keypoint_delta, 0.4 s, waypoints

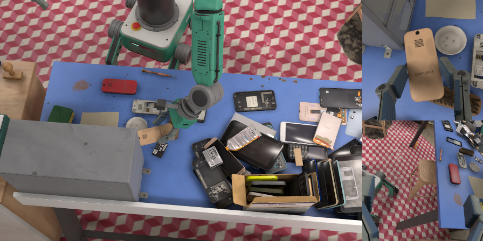R -410 1184 982, 82 53 -20, -17 -11 -98, 116. L -80 1315 562, -62 77 -17, -27 0 96, 49. Camera 2139, -1 91 41, 100 1 0

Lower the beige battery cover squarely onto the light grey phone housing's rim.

R500500500 L477504501519499545472500564
